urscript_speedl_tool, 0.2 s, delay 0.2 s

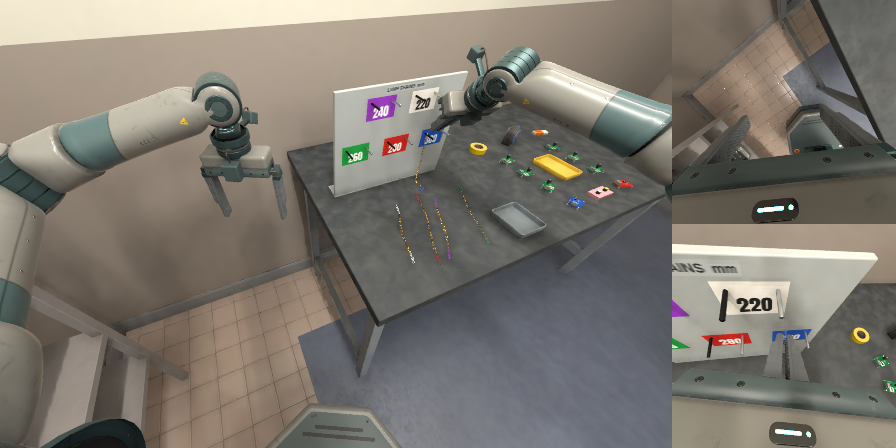R 295 334 702, -12 71 69, 98 0 17, 6. L -197 421 434, 0 100 0, 100 0 -6, 128. Base. Camera 1384, 0 73 68, 100 0 0

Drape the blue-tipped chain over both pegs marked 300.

speedl(in_tool([0.008, 0.134, 0.037, 0.00, 0.00, 0.00]), a=5) # right
rq_move(255) # right
speedl(in_tool([0.000, 0.000, 0.000, 0.00, 0.00, 0.00]), a=5) # left
rq_move(0) # left
set_base([0.000, 0.000, 0.00])
